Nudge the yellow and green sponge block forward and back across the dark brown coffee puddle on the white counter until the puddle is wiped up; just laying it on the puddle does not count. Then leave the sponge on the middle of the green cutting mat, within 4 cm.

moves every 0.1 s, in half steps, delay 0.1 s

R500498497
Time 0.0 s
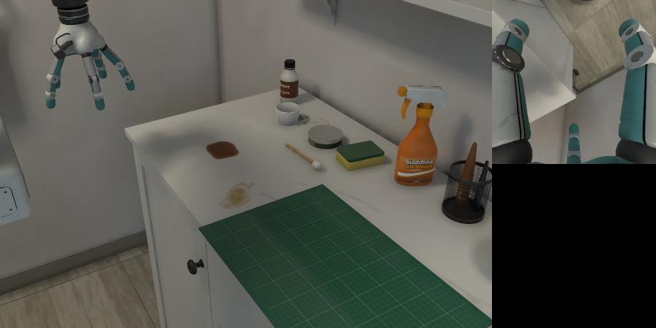C532 R411616514500600500451500587158t500410647i585472647m553573647r447573647l415472647e396485440

R513500494t500504500i496501500m498497500r502497500l504501500
R537502491500502497500t500507500i493502500m496494500r504494500l507502500
R561504487t500510500i491503500m494492500r506492500l509503500
R580506482502502496500t500510500i491503500m494492500r506492500l509503500
R593508479502502493500t500508500i490503500m494492500r506492500l510503500
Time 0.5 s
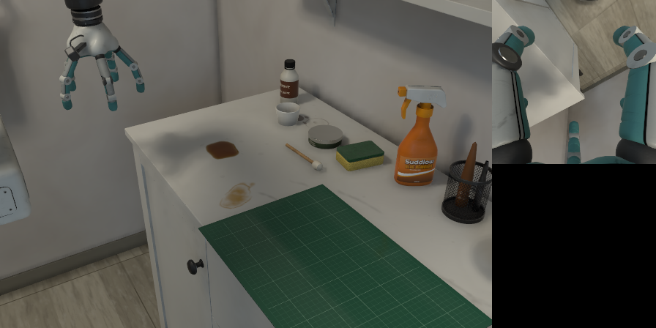C532 R421617513501600500452500588145t500419647i577475647m547565647r453565647l423475647e398486440

R599508480499504493500t500506500i490503500m494492500r506492500l510503500
R602508480499504493500t500505500i492503500m498497500r502497500l508503500
R602508480501504492500t500506500i496501500m498497500r502497500l503501500
R601508479502504493500t500502500i500501500m500499500r500499500
R601506479502504493500t500503500i489504500m492490500r508490500l511504500
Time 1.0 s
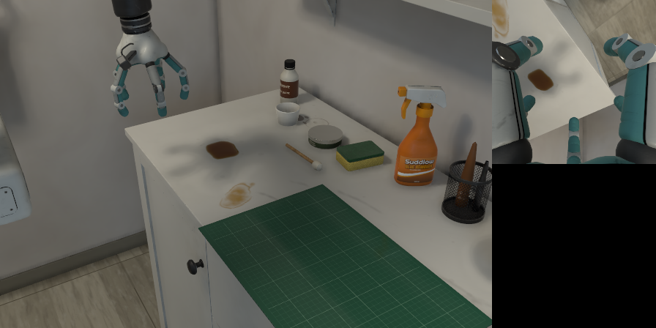C532 R449620508507600501455502589125t500430647i566478647m542557647r458557647l434478647e408488441

R601508479499504493500t500498500i499500500m499500500r501500500l501500500
R602508480501502492500t500501500m499499500r501499500
R602510480501502492500t500502500l496499500
R600510481501504492500i502500499
R600510484501504492500
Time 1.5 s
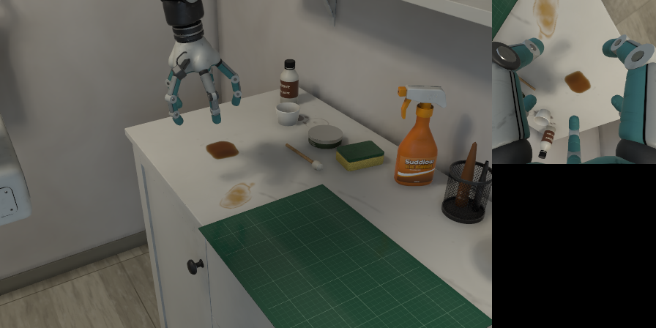C532 R477623503513599501458504591119t500431647i564479647m539554647r461554647l436479647e419493443

R601510486501506492500
R602510487501506489500
R601512489501504489500
R599514493501504492500
R600516497501504492500
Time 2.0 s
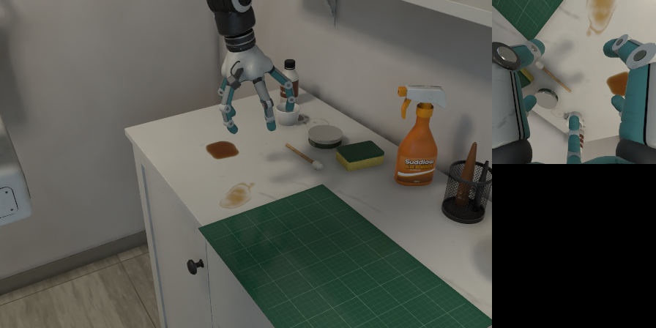C532 R506627500520598501463507592118t500432647i564479646m539554647r461554647l436479647e432501445

R602518500501504492500
R601518504
R599520508501502494500
R598524514502502493500
R590524520502502493500
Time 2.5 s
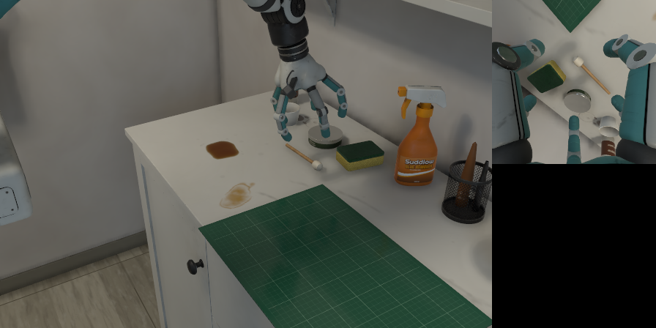C532 R534632502525597501466508594118t500432647i564479646m539554647r461554647l436479647e447517449

R580524523501504494500
R564520523501502494500
R547516521
R527508512502502496500
R510502503
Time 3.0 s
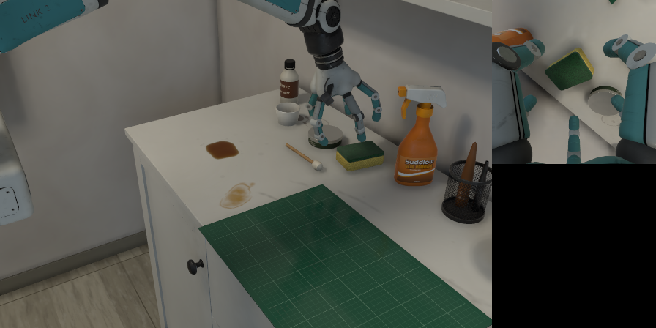C532 R552639509528596500468509594118t500432647i564479646m539554647r461554647l436479647e457539453

hold
hold
hold
hold
hold
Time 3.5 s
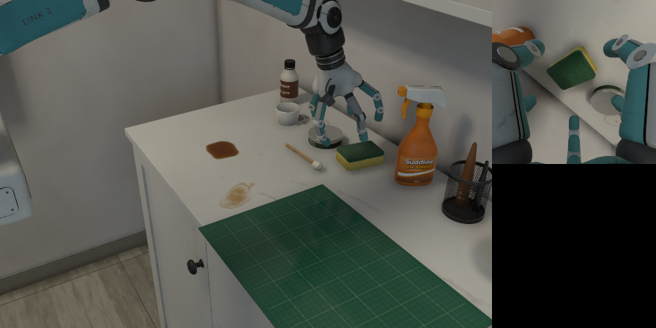C532 R553639509529596501468509594118t500432647i564479646m539554647r461554647l436479647e457540453

R498496497
hold
hold
R500500497i499500500m501501499r499501499l499500499
R511512504t500504499i495501500m499498499r501498499l502501499
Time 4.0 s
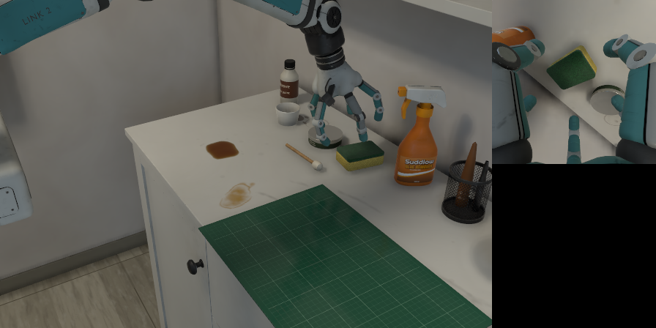C532 R553639509529596501468509594118t500432647i564479646m539554647r461554647l436479647e457540453

R524528511t500508500i492502501m497495500r503495500l506502500
R527548514t500510500i490503500m495492500r505492500l509503500
R523556513500498497500t500509500i489504500m493491500r507491500l510503500
R512554506t500506500i495502500m494492500r506492500l510503500
R503544500t500504500i495502500m497496500r503496500l505501500
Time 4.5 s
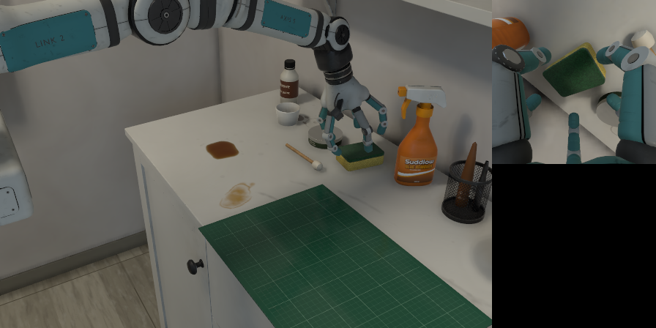C532 R559650513530595501468510594097t500444647i553483646m534546646r466546646l445482646e460558455

R498534497t500504500m498497500r502497500l504501500
R498526497i495502500m497496500r503496500l504501500
Rt500508498i488504498m492490498r508490498l512504498
R498502497t500501500i499500500m499499500r501499500l501501500
Ri503499500l498499500
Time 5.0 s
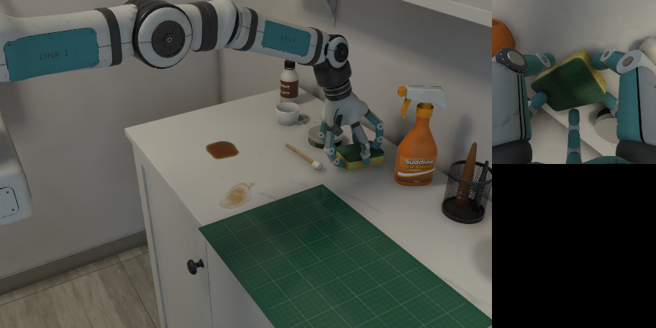C532 R559657513530595501468510594078t500451646i544486646m527537646r473537646l456485646e460567455

hold
hold
Rm501501500r499501500
Rm501501500r499501500
hold
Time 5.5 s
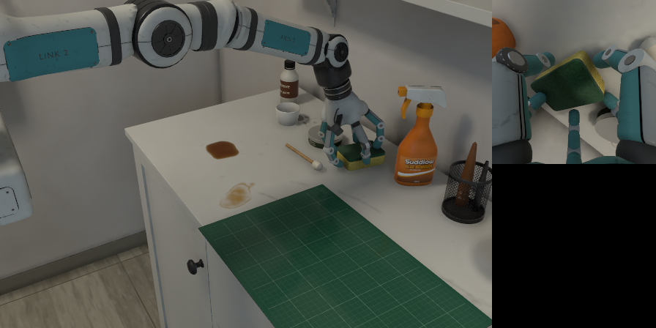C532 R559657513530595501468510594086t500449647i549484646m530541646r470541646l452484646e460567455

hold
Rt500504500i497501500m498497500r502497500l503501500
Rt500507500i494502500m496494500r504494500l506502500
Rt500510500i491503500m494492500r506492500l509503500
Rt500511500i489503500m493491500r507491500l511504500
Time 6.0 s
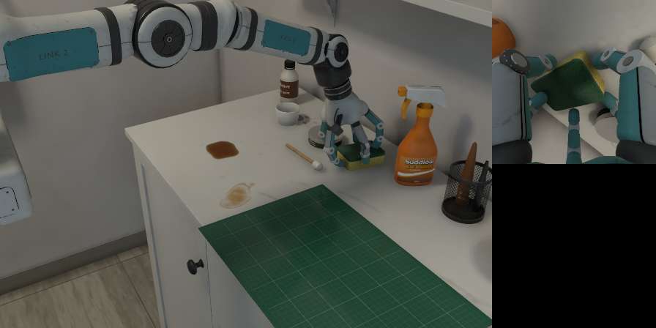C532 R559657513530595501468509594077t500454647i545486646m528538647r472538647l455485646e460567455

Rt500511500i489503500m493490500r507490500l511504500
Rt500506500i490503500m496494500r503496500l510503500
R496498495t500506500i495502500m497495500r503495500l505502500
Rt500505499i494502499m497495499r503496499l506502499
Rm497495498l505502498
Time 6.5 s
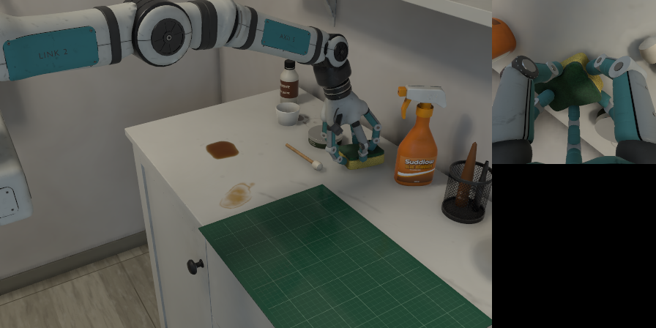C532 R559657513530595501468510594059t500464648i537488647m522531648r478530647l464488647e460567455

Rt500507497i491503497m494492497r505493497l509503497
R496490495t500506498
R492470493
R479450493
R461440493
